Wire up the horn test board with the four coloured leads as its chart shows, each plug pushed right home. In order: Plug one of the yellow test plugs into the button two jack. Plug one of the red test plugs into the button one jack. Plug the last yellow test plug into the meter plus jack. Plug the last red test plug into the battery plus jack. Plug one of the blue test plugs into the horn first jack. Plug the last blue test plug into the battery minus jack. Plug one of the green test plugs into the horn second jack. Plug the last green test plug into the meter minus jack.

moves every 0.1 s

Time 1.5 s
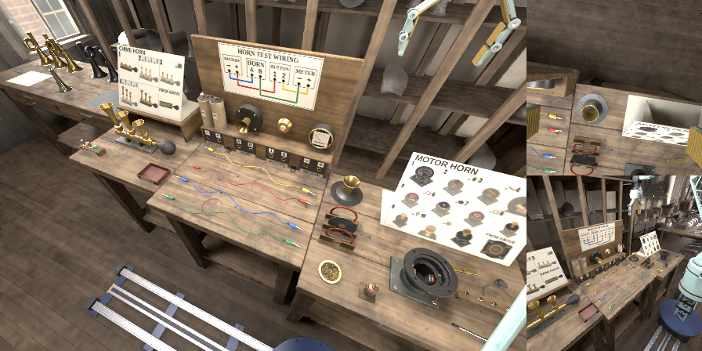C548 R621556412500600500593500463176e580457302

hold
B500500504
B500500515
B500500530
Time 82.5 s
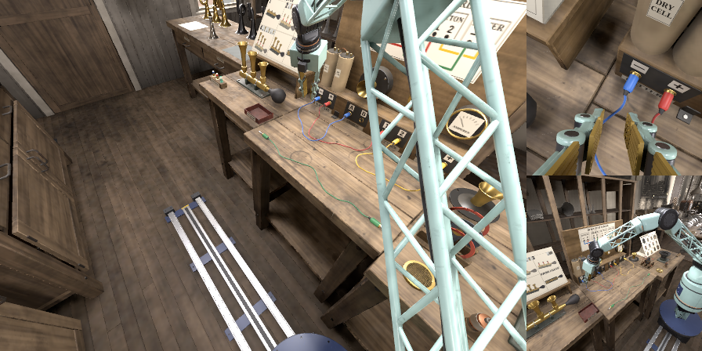C548 R550620486519593532586500450030e542496351

R475501474498482501500
R474502474498481502500
R474500473498481502500
R475500474498482502500
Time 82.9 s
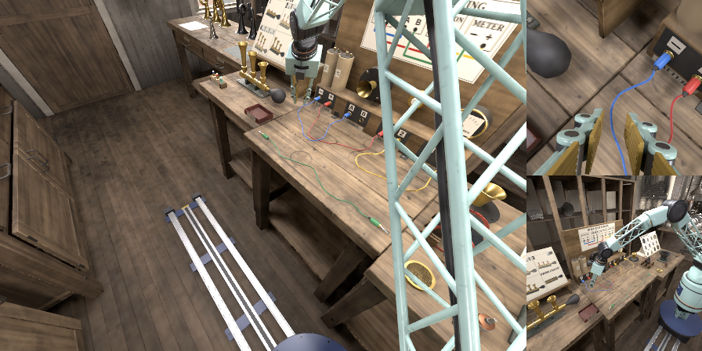C548 R539620475510593535597499475030e540486342

R475500474498482501500
R476500475498482501500
R475501475498482501500
R475502474498481501500
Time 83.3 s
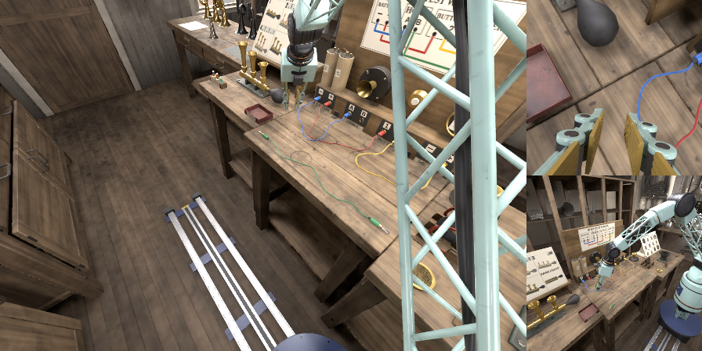C548 R528620464501593536600499502030e539479334

R474502474498481501500
R474503474498482502500
R474505474498482502500
R475506474498481501500
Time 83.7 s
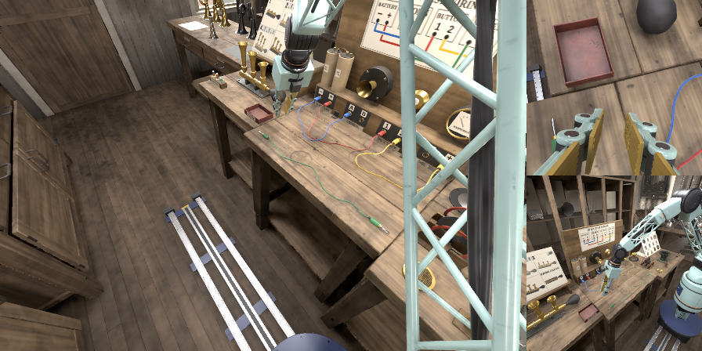C548 R519622454492593535597499525030e537474329

R475506474498481501500
R475507476498482501500
R476507477498483501500
R479506479498485501500
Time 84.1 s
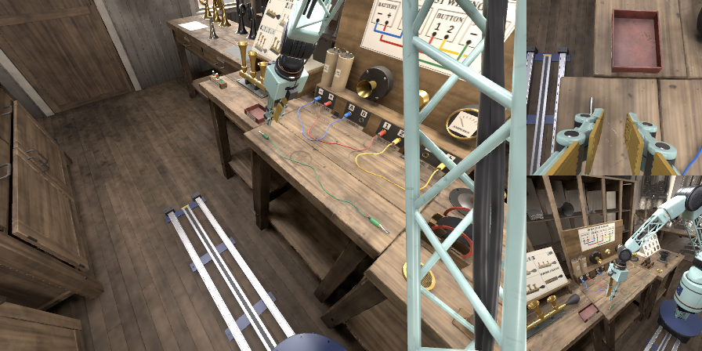C548 R508624443484594531587498550030e535471325

R484505484498488501500
R490504490498492501500
hold
R499500500499499501500
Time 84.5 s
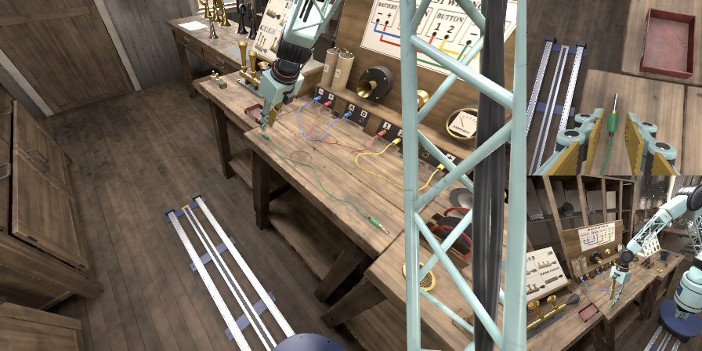C548 R502626437479594527578499563030e534471325

hold
R500500500
R500506500
R500515500
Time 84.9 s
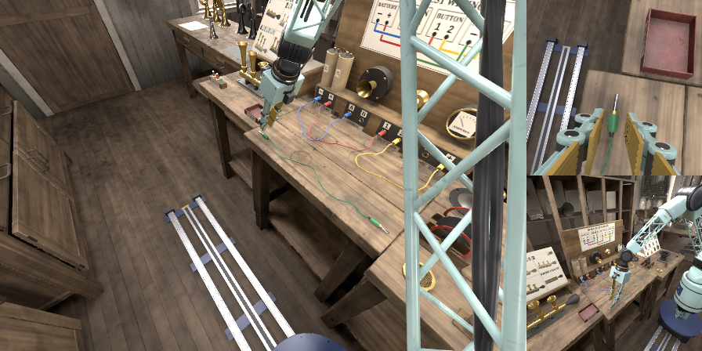C548 R502627437479594527578500563030e535472326

R500523501
R500526501
R500523501
R500518500
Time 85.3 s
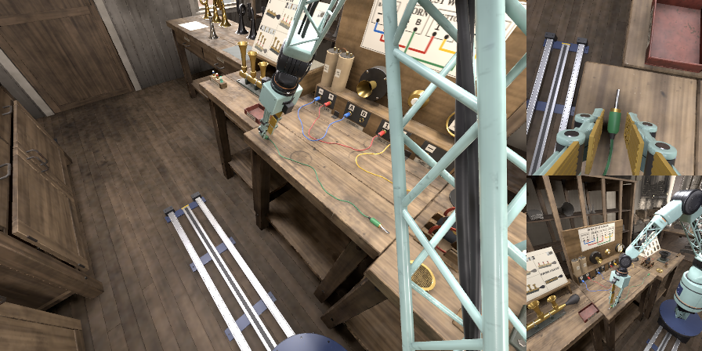C548 R502636437479594526578500563030e534476331

R500511500
R500506499
hold
hold
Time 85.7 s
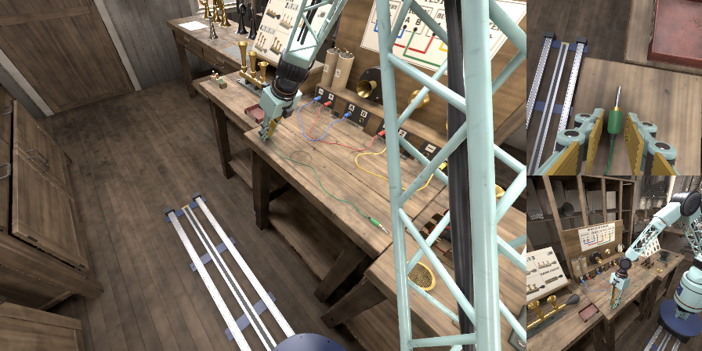C548 R502640437479594527578500563030e534477332

hold
R500500500500500500470
hold
hold
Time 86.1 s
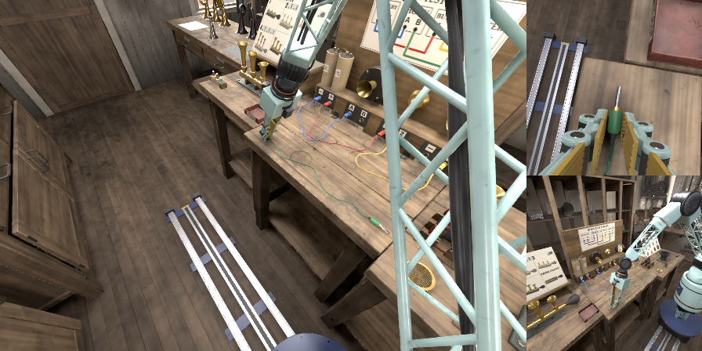C548 R502640437479594527578500563016e534477332

hold
hold
hold
R500493500500502500500
R500480501500506500500
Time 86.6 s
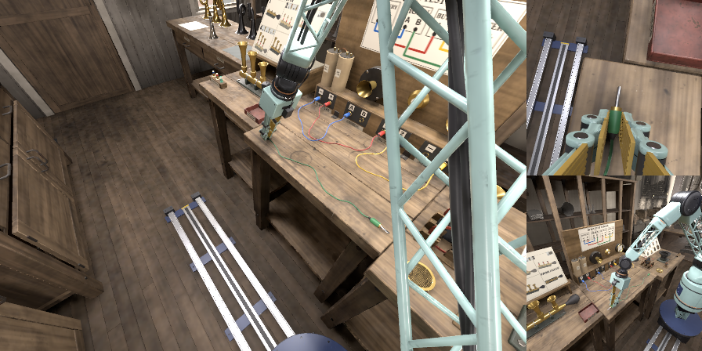C548 R502639437479594527579500562015e534477331

R505470500500511500500
R514468500500515500500
R525473501499517500500
R533481502499518500500
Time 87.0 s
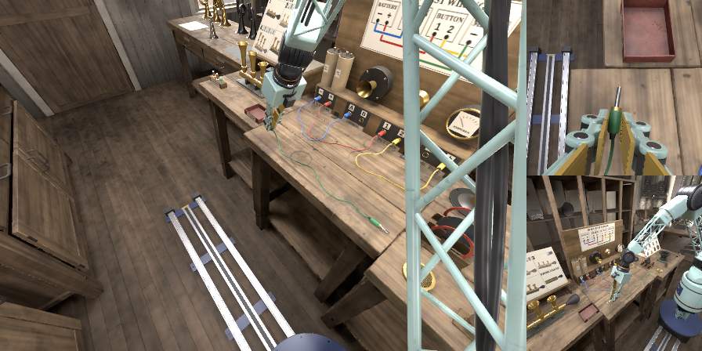C548 R506628438483594531588500548015e535470324

R538488503499519499500
R539491502500519499500
R540491502500519498500
R540493502500519498500
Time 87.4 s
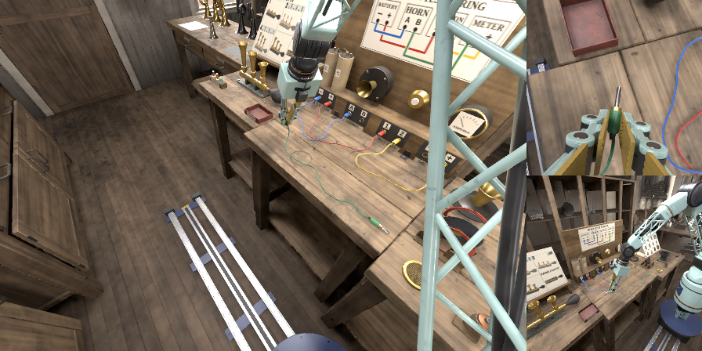C548 R524622439492594534598502519015e541467320

R540496503500519498500
R540497502500519498500
R540498502500519499500
R539499502500519499500
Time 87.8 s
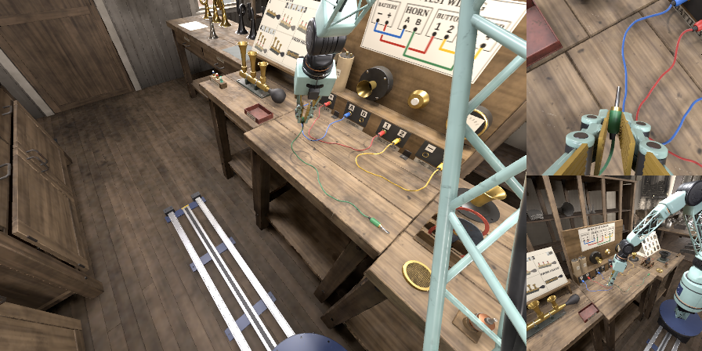C548 R539620439500594534600502495015e545466319

R540501503499519498500
R539501502499519498500
R540502502500520498500
R540503502500520498500
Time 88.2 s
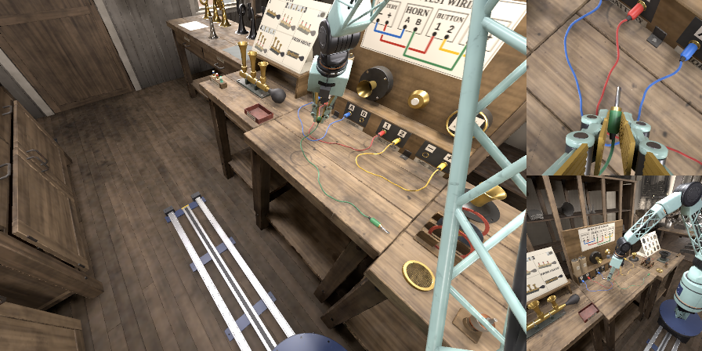C548 R558620440511594532593502464015e550467321

R540504502500519498500
R540504502500519498500
R539504502500519498500
R539506502500519498500
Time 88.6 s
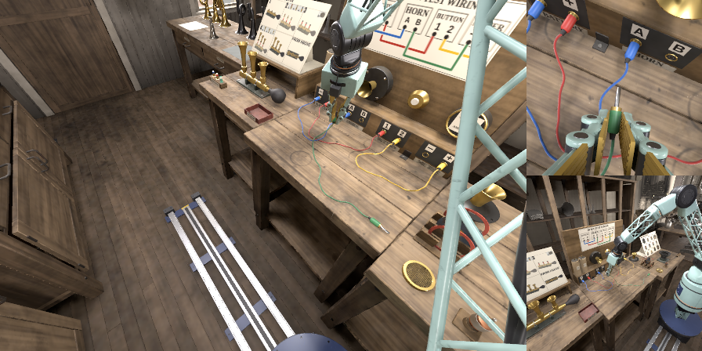C548 R575622441519594527579501439015e555470325

R539508503500518499500
R537509503500517499500
R530512503500513498500
R520517505500507498500
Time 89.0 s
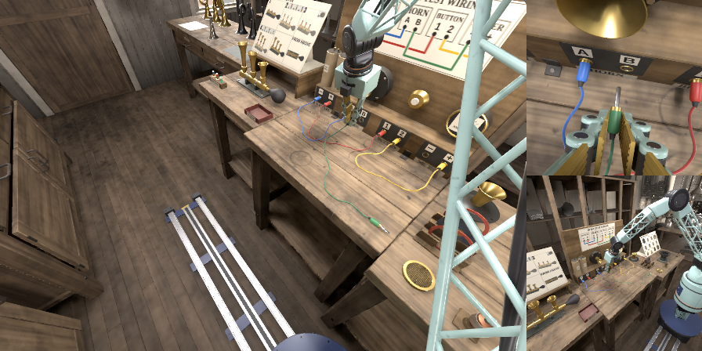C548 R589625442525595522564501423015e561475330

R511516505
R504508503500501499500
R500501500
hold
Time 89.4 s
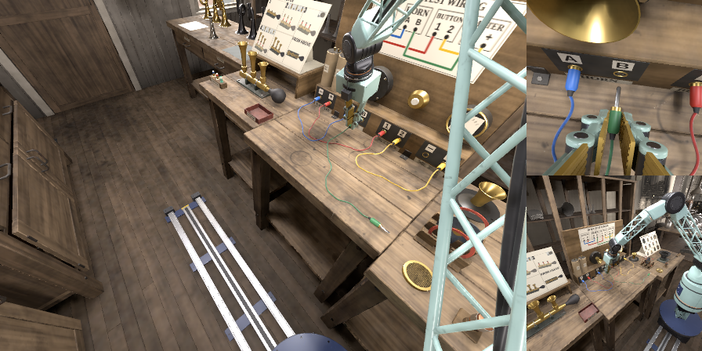C548 R593629443527594520560500420015e562478333

hold
R504500503501499499500
R508500505
R509500506
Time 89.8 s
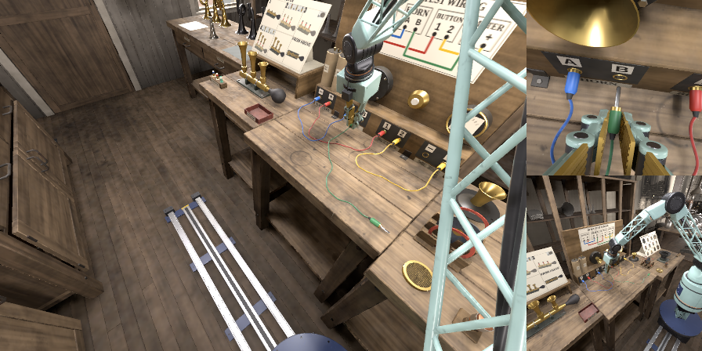C548 R594630444528594521561500421015e562478334

R507500506500499500500
R505500505
R505500505501500499500
R507500505
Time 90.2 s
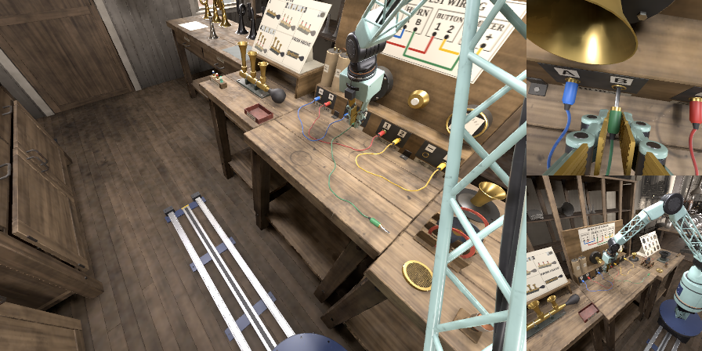C548 R597630446528594521562500421015e564479335

R509500506
R510500507
R511500508
R511500509
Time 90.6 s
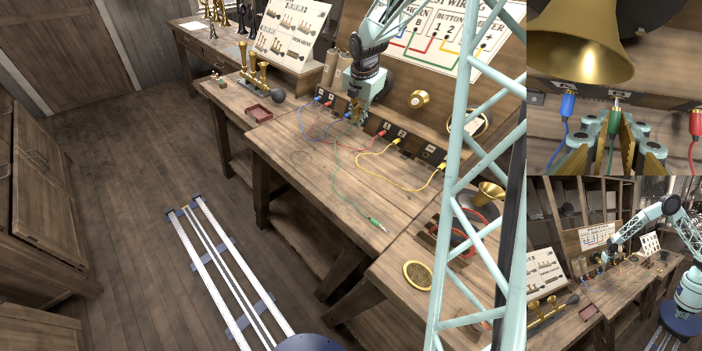C548 R600630449527594521561500421015e566481337

R511500509
R511500509
R509501507
hold
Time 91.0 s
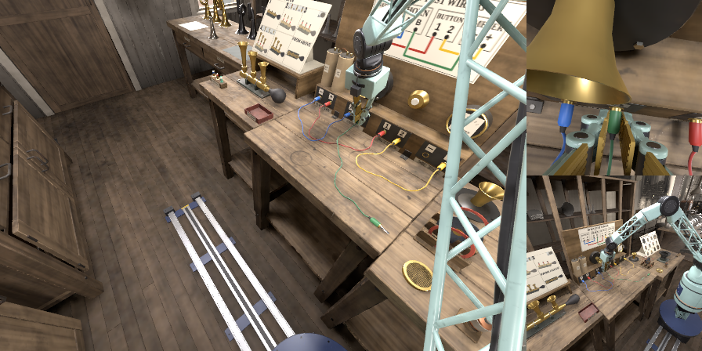C548 R603629451527594520561500421015e567482338

R505501504
R503500503
R501500502
R501500501
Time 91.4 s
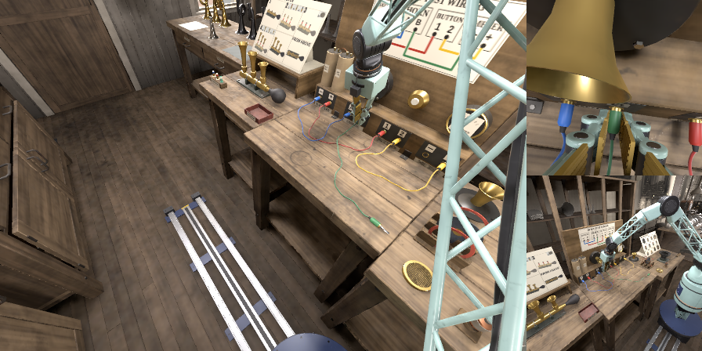C548 R603629451527594521561500421015e567482337

hold
hold
R502500501500500500514
hold
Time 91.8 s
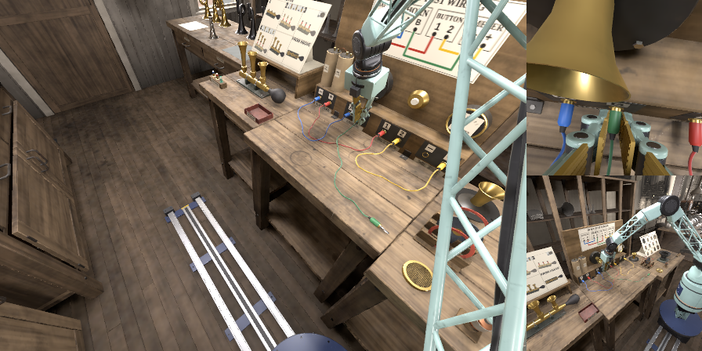C548 R603629451527594521562500421015e567482337

hold
hold
hold
hold
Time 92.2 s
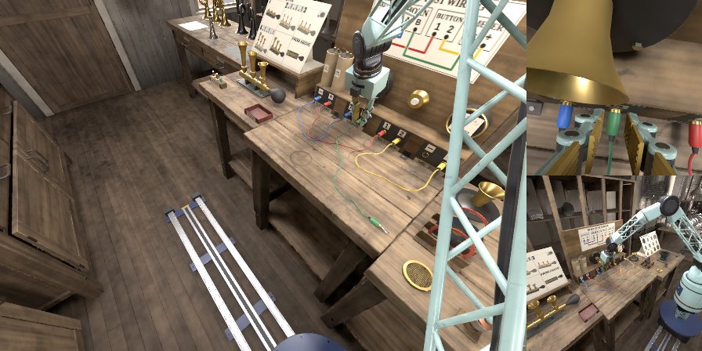C548 R603630451528594522562500421029e567482337

R498493499500502500500
R495481496500506500500
R491473486500510500500
R490475474500515500500
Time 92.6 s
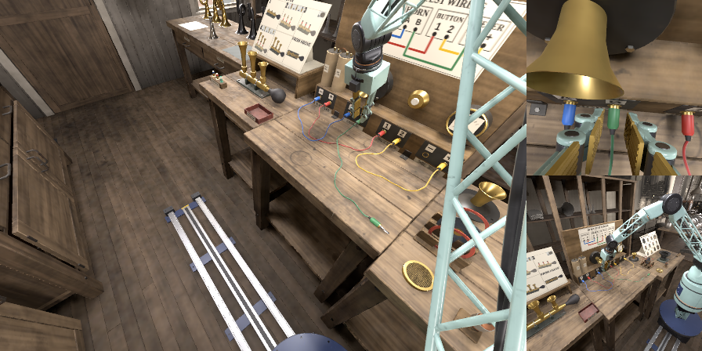C548 R601624450529594521557501418029e565478334

R490484462499518500500
R491494453499519500500
R492502448498519500500
R493504445498520500500
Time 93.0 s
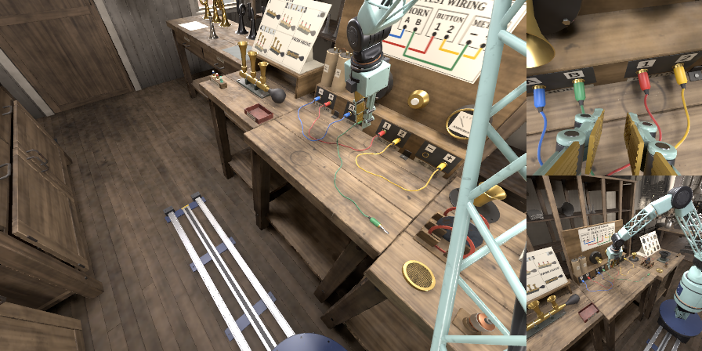C548 R597619430533593513531502405029e560470325

R493504446498520500500
R493503445497520501500
R493503445497520501500
R493502446497520501500
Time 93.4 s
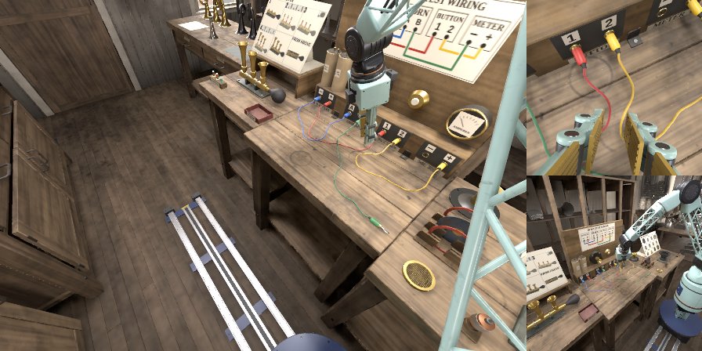C548 R594620407535594504503503400029e558463315

R492501446497521501500
R493501446497521501500
R493502445497520501500
R493502445497520501500
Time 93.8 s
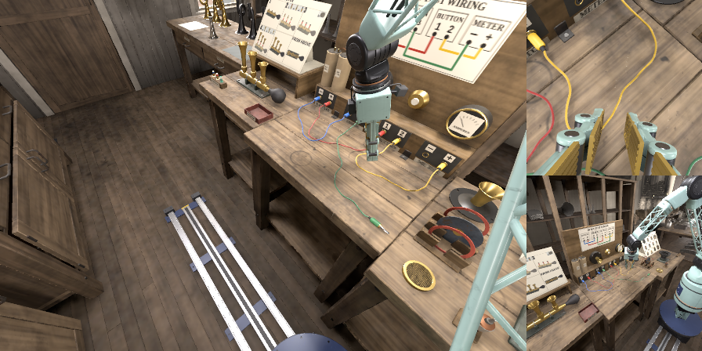C548 R591620387534594495478503402029e557457307

R493503446497520501500
R493504446497520501500
R493506445497520501500
R492507445498521501500
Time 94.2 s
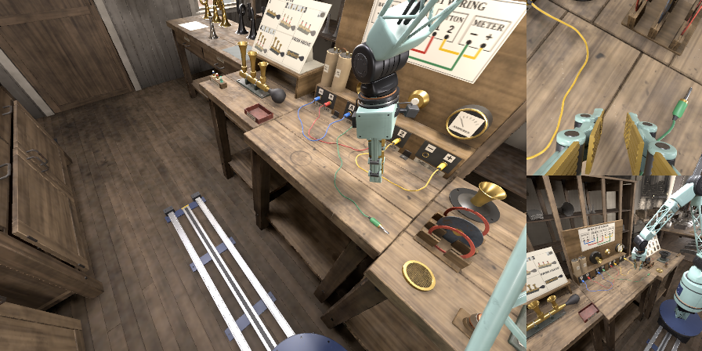C548 R588622362531594484449502414029e557453299

R493508447498520501500
R493508449498519502500
R494508456497517502500
R495506464497513501500
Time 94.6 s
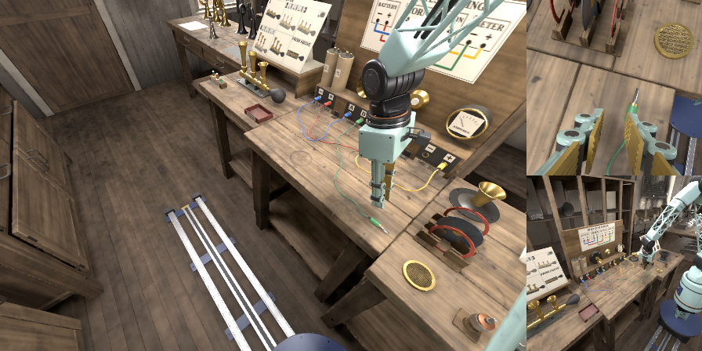C548 R585625341524594477428502431029e558449292

R497504477498509501500
R498502489
hold
hold
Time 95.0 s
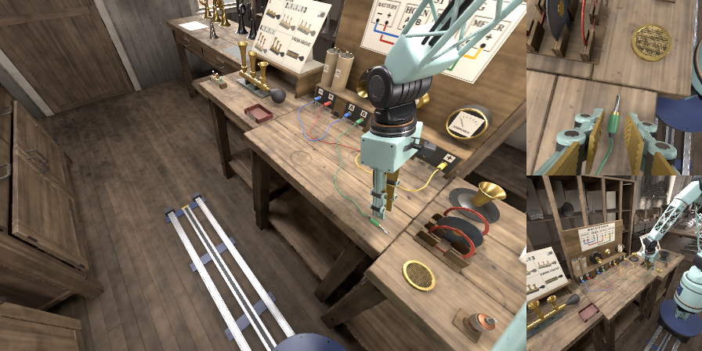C548 R584626335522594475423501436029e558449290

hold
R500510500499502500500
R500520500499504500500
R500526501499504500500
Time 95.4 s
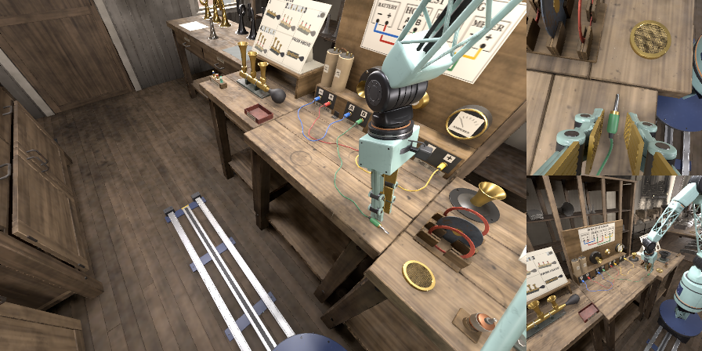C548 R584630335521594473421500439029e559451295

R499524500500503500500
R499520500
R500516500
R500508500
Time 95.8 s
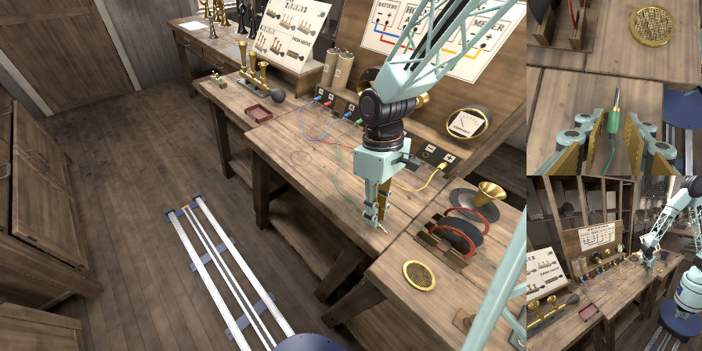C548 R584639335520594471419500441029e560456304

hold
hold
hold
R500500500500501500471
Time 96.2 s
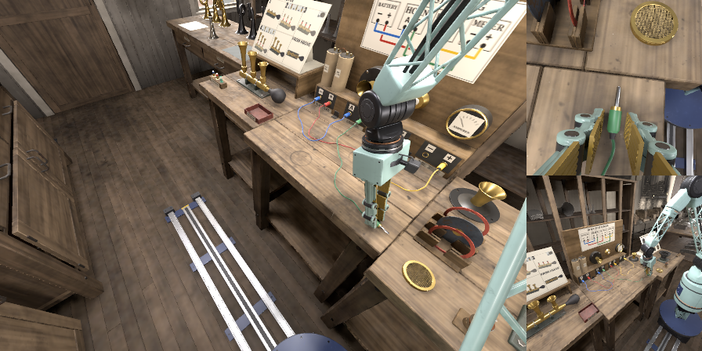C548 R584640335520594472419500441029e560456304

hold
R500500500500500500500
hold
hold
